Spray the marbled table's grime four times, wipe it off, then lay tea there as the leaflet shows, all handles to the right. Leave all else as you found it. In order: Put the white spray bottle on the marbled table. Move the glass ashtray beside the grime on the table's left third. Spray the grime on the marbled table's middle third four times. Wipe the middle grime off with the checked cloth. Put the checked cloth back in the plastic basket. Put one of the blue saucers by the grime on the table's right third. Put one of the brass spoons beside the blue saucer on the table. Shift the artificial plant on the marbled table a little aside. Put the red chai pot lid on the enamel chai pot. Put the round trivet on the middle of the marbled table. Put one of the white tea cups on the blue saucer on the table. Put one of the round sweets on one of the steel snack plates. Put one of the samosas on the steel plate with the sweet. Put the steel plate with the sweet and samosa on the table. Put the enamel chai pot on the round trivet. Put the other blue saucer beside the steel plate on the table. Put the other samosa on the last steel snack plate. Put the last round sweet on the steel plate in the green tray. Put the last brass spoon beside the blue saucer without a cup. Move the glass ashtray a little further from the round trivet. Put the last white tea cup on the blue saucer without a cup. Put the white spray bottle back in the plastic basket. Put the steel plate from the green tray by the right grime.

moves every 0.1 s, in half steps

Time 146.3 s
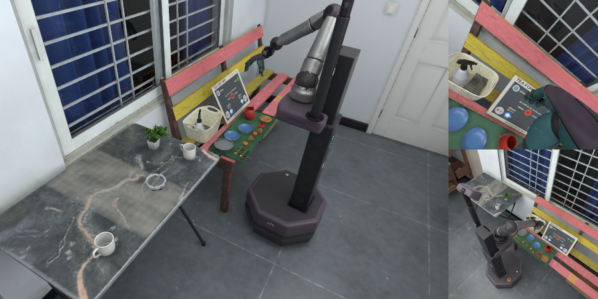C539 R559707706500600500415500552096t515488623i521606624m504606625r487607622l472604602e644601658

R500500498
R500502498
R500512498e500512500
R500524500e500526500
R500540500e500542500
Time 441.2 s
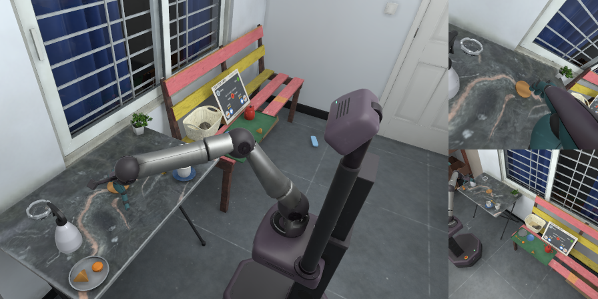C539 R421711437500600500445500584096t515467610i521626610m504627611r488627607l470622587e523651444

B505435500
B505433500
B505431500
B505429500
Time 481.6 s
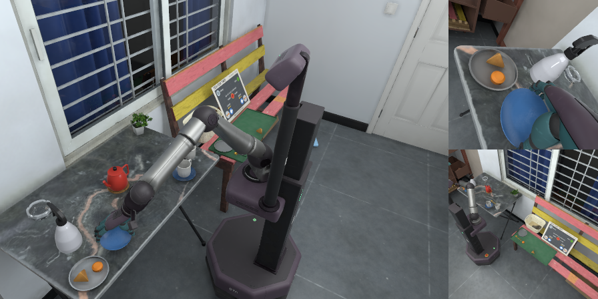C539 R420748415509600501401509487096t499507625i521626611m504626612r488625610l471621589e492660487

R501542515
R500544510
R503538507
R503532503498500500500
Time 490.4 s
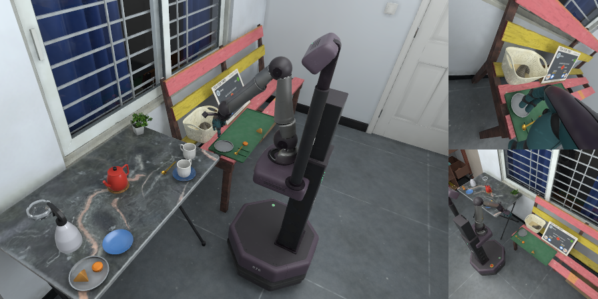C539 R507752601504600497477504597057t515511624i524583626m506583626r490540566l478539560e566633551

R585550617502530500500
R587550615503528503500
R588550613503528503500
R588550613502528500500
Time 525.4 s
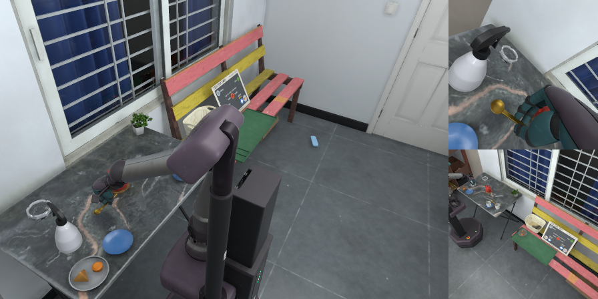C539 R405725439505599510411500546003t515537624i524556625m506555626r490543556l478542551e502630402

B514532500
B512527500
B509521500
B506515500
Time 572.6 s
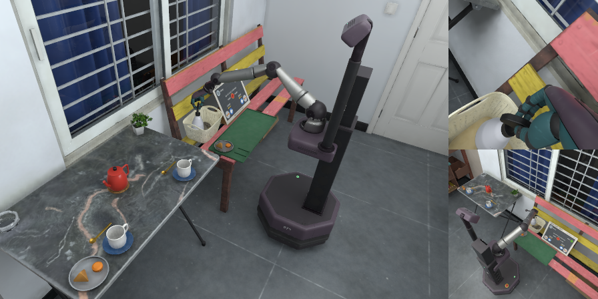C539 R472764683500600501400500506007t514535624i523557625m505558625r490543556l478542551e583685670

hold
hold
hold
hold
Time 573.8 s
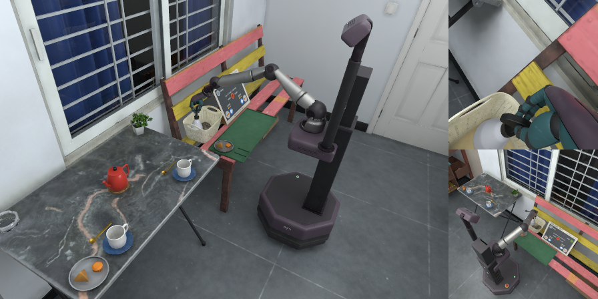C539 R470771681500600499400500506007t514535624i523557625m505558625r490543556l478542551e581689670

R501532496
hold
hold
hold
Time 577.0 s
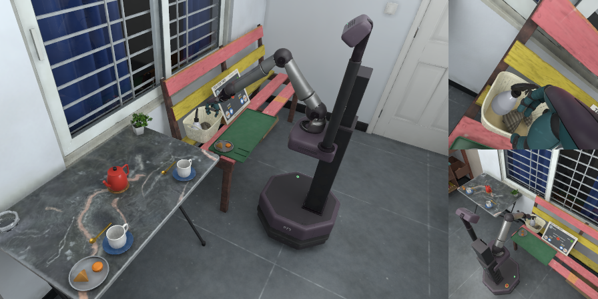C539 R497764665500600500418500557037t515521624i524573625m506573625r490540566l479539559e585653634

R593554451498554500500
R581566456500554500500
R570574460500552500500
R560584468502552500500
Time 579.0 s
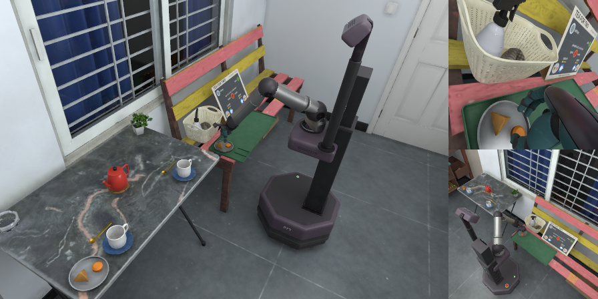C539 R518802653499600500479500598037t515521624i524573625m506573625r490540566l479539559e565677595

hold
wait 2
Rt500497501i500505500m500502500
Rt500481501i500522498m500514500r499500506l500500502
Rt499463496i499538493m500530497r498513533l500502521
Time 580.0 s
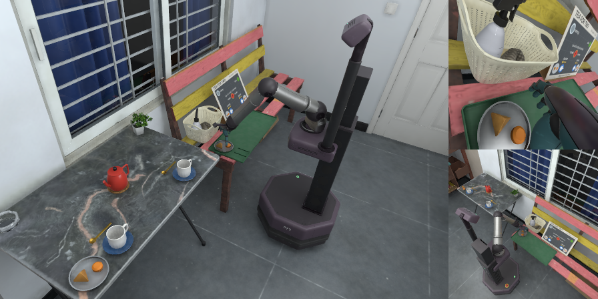C539 R518802653499600500479500598096t514469612i521624611m505621615r486602616l472581607e565677595

Rt501497496i500503498m500507495r501516491l500524484
Rt501501500i500499501m500501500r501500500l502506495
R502516500t500501500i500499500
R502542502t500500501i500499501m500499501r500500501
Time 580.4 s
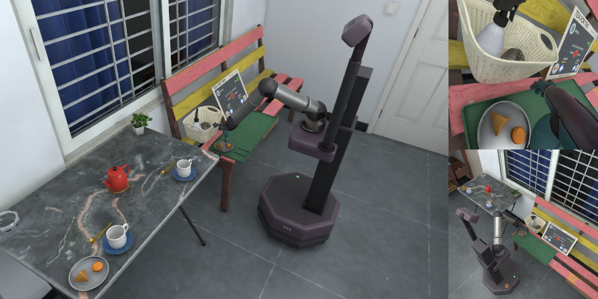C539 R518802653499600500479500598096t515465607i521628608m504628610r488628607l470621588e565677595

R502568502t500501501r500499501
R502582502500500498500t500499500m500499500
R502578500t500502501
R502566500t500501501i500499501m500499501
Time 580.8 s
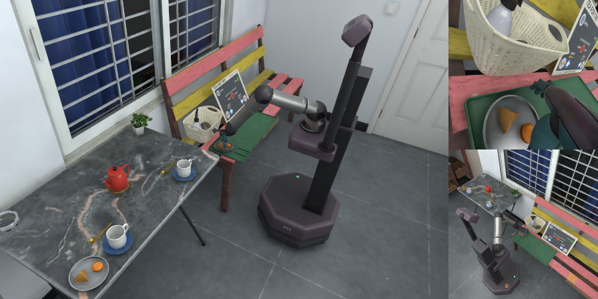C539 R518812653500600500479500598096t515465608i521628608m504628610r488627607l470621588e561688593

R502544500t500502502
Rt500505504i500496502m500499501
Rt500501500i500499500m500499500
Rt500499500i500499501
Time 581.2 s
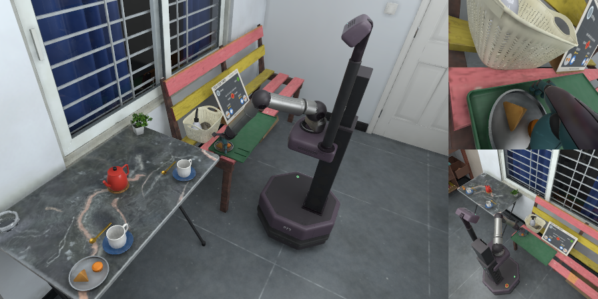C539 R518819653501600500479500598096t515469611i521625610m504626611r488627608l470621588e559693593

Rt500498499
Rm500501500
Rt500501501i500498502m500499502r500498502l501497503
Rt500508506i500488509m500489509r500489509l502489510
Rt500512508m500488509r500489509l501488510
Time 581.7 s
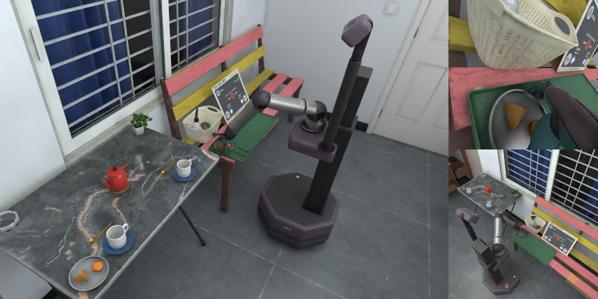C539 R518819653500600500479500598096t515471613i521620615m504621616r488621613l472613596e559693592

Rt500511507i500487509m500487509r500488508l500489509
Rt500503503i500495504m500496502r500494503l499500500
Rt500499498i500498500m500500498
Rt500503500i500496500l500504497
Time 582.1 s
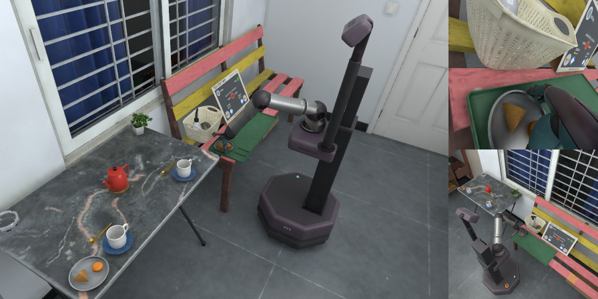C539 R518819653500600501479499598096t515474615i521617618m504617619r488613617l471610599e559693592

Rt500506502i500495501m500500499
Rm500498501
Rt499507503i500491504m500493503l500497502
Rt499505502r500498501
Ri499490505m500493503
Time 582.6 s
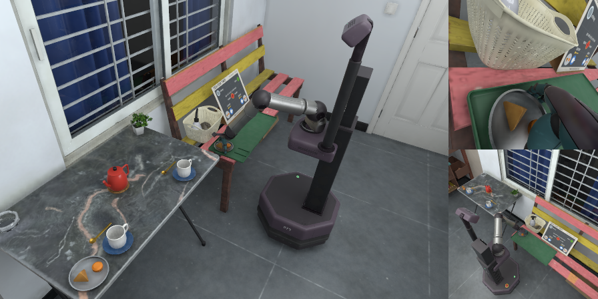C539 R518819653500600500479500598096t516477617i521618617m504617619r488614617l472608600e559693593

Rr500497501
hold
hold
R502488500
R502472500t498504501i500490504
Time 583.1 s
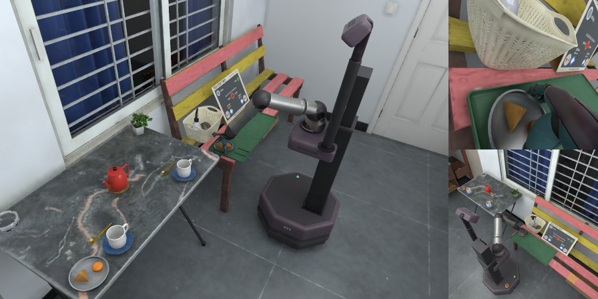C539 R518819653500600501479500598096t516477617i521617618m504617620r487613617l472608600e559693592

R502438500498496502500
R502406502498492502500t496503501r501497501e531412519
R502378502500484500500e544390522
R502364500500480500500
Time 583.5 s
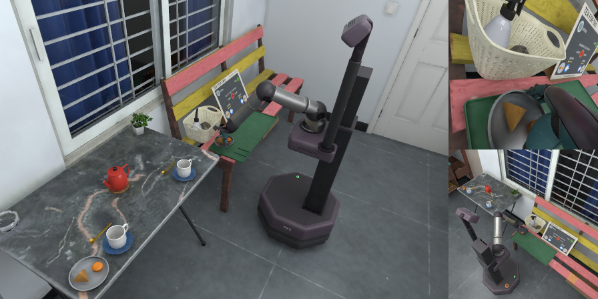C539 R518805653500600500474500597096t515477617i521617618m504617620r488613618l472608600e563682594

R500356498500476500500
R500354492500474500500
R495358476500472500500
R487366454500470500500
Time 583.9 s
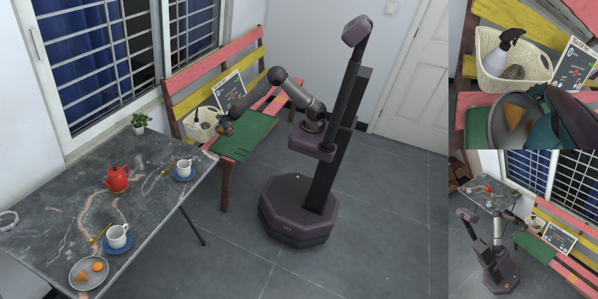C539 R517785652500600500463500593096t515476617i521617618m504617620r488613618l472608600e575662598

R478382430500470500500
R471396408500468500500t498503500m501495501r500496502
R467416390500468498500e556450504
R463430379500470500500
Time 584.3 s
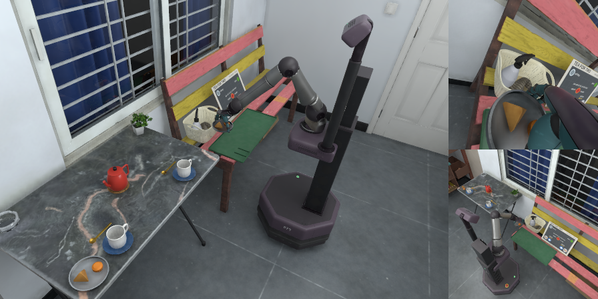C539 R512767637500600500446500584096t515477617i521617618m504617620r488613618l472608600e586650599

R458446372500472500500i499491503r500495502
R457456368498472500500
R456466365498474500500
R456470363498474500500
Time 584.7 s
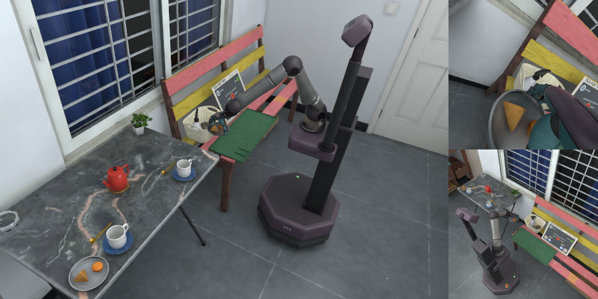C539 R506761619500600500435500576096t516477617i521617618m504617620r488613618l472608600e590648596

R456474363500474500500
R457476362500474500500
R456476363500474500500i499491504r501494502
R457476362500474502500
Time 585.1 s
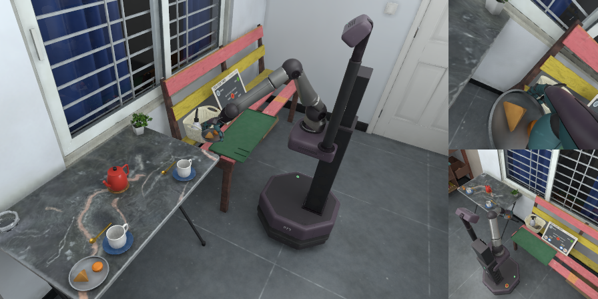C539 R498757594501600500424500565096t516477617i521617618m504617620r488613618l472608600e590650591

R456476363500474502500
R457476362498476502500
R456476363498476500500
R456476363500474500500e469540473
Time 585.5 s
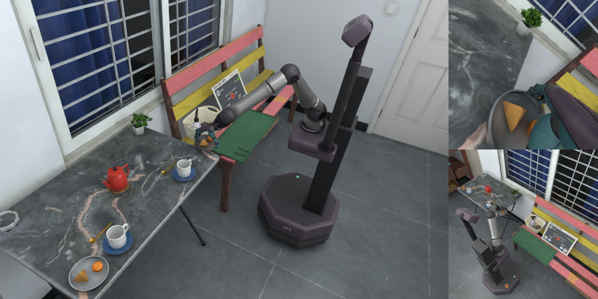C539 R490753573501600500416500554096t516477617i521617618m504617620r488613618l472608600e587654586

R456476363500474500500
R459476368500476502500
R464478386500480502500
R473482408498484502500
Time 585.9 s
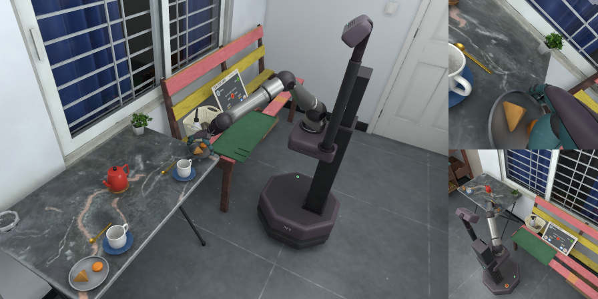C539 R484750555500600500410500544096t516477617i521617618m504617620r488613618l472608600e582661582

R482488441498488500500
R492492470
hold
R500496498500500502500
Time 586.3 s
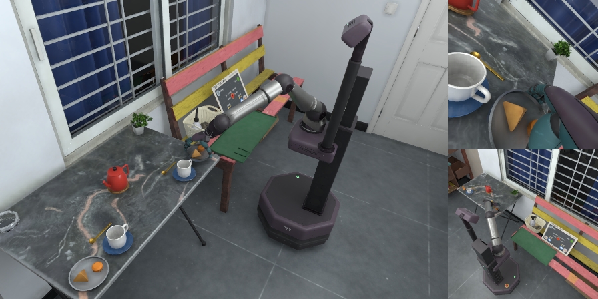C539 R482749547501600500408501539096t516477617i521617618m504617620r488613618l472608600e580664580

R502496500
hold
hold
R507512504500498500500
R513528507
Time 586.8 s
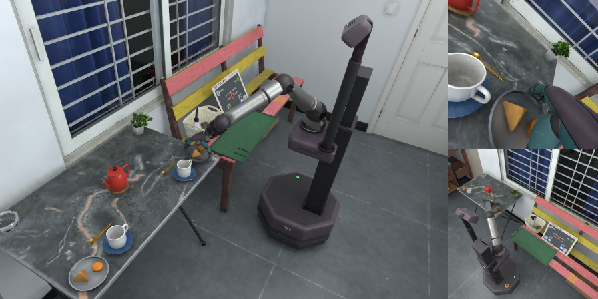C539 R482750547500600500408500539096t516477617i521617618m504617620r488613618l472608600e580664579

R513540507
R509542504
R505538503
R504530501
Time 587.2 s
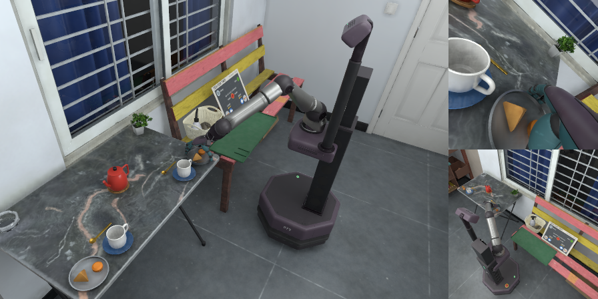C539 R483756548500600500408500539096t516477617i521617618m504617620r488613618l472608600e580665578

R504520501
R504508501
hold
hold
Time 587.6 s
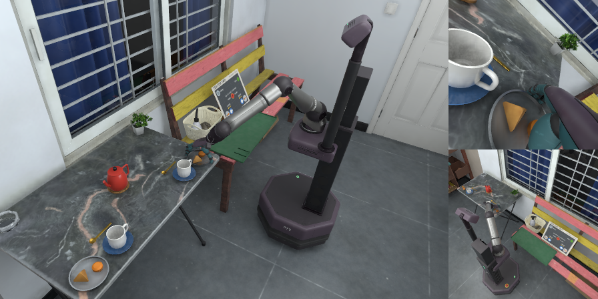C539 R483759548500600500408500539096t516477617i521617618m504617620r488613618l472608600e579666578

hold
R502498500t497502501i500493503m501496501r501496502
Rt499501500i500498501m500499500r500499501
Rt498499499i500501499m500501499r500501499l500501499
Rt501497498i500503498m500503498r500503498l500503498
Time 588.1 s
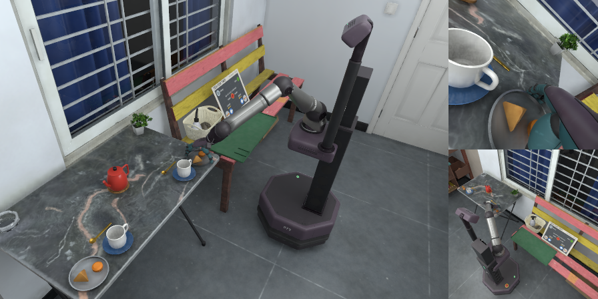C539 R483759548500600500408500539096t516476616i521618617m504618619r488614618l472608600e579666578

Rt500494496i500505496m500505496r500503497l500506496
Rt499491492i500509492m500509492r500513490l499512490
Rt499494495i500507494m500507494r500511491
Ri500504497
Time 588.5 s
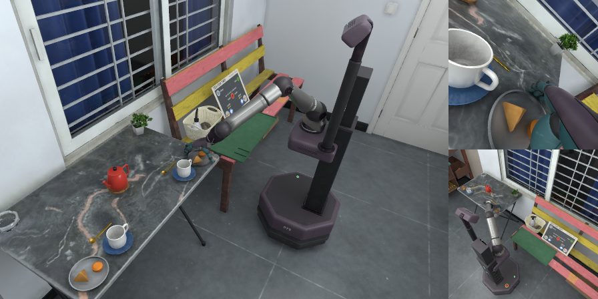C539 R483759548500600500408500539096t515467609i521626610m504626612r488624610l471618591e579666578

R502494500r500503498l500504496
R502474500i500499500
R504450499i500499500l500502498
R513418495
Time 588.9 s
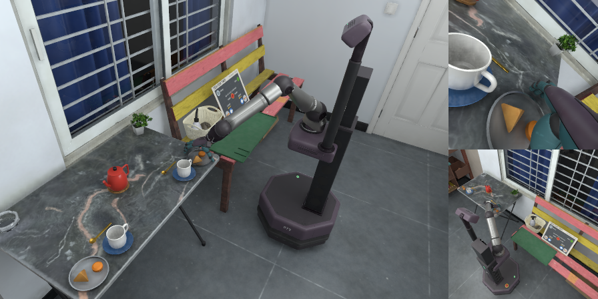C539 R483757548500600500408500539096t515467610i521626610m504627612r488627608l471621588e580665578

R524396491
R538382484
R548378478
R555378473
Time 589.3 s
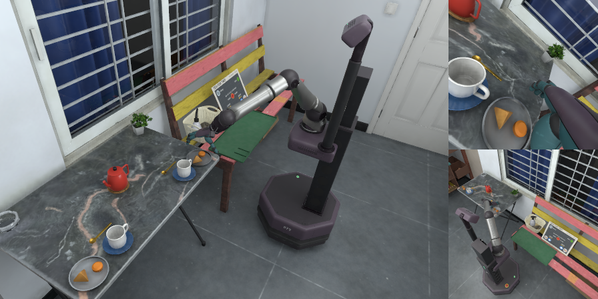C539 R488740546500600500408500539096t515467610i521626610m504627611r488627608l470622587e586657581

R557378474
R557380474
R557382474
R548398478
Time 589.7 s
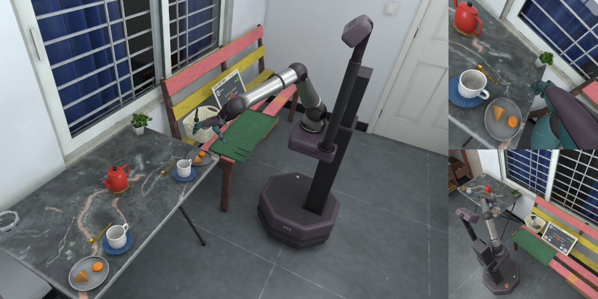C539 R496721541500600500408500539096t515467610i521626610m504627611r488627608l470622587e595650582

R539420482
R525450489
R513472495
hold
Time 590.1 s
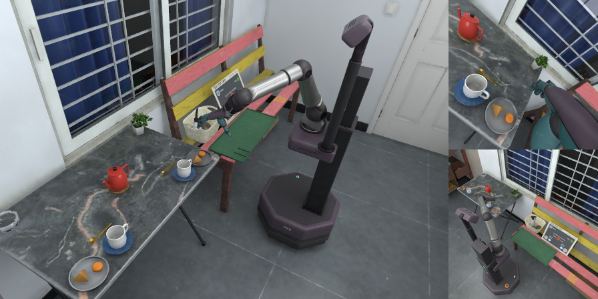C539 R501711539500600500408500539096t515467610i521626610m504627611r488627608l470622587e598647583

hold
hold
R504498501
Re495500505
hold
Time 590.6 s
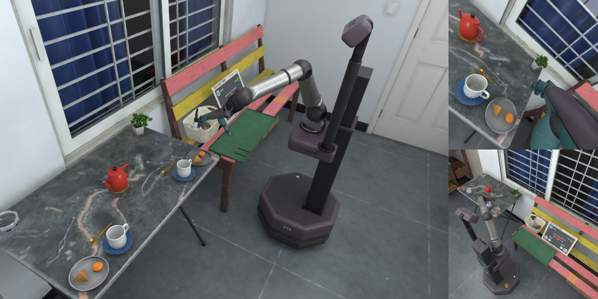C539 R501710539500600500408500539096t515467610i521626610m504627611r488627608l470622587e599647583

hold
hold
hold
hold
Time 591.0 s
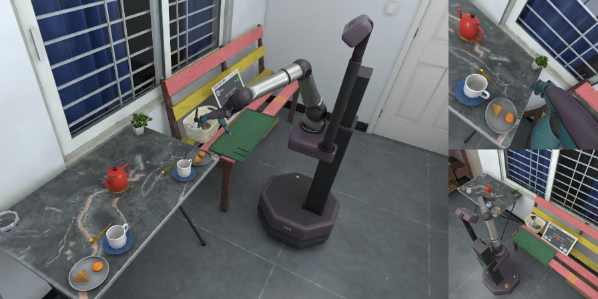C539 R501710539500600500408500539096t515467610i521626610m504627611r488627608l470622587e598647584

hold
hold
hold
hold
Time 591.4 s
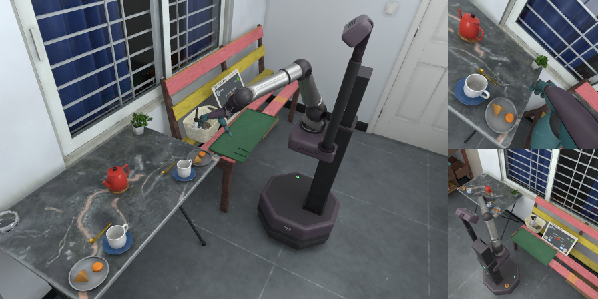C539 R501711539500600500408500539096t515467610i521626610m504627611r488627608l470622587e598647584

hold
hold
hold
hold
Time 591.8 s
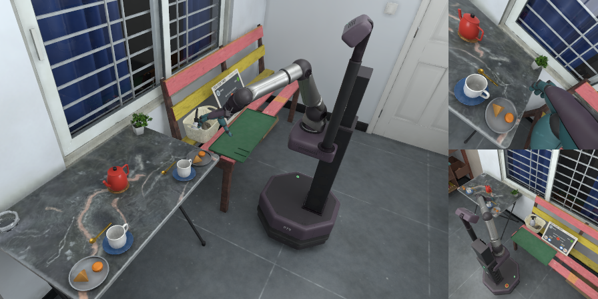C539 R501711539500600500408500539096t515467610i521626610m504627611r488627608l470622587e598647584

done
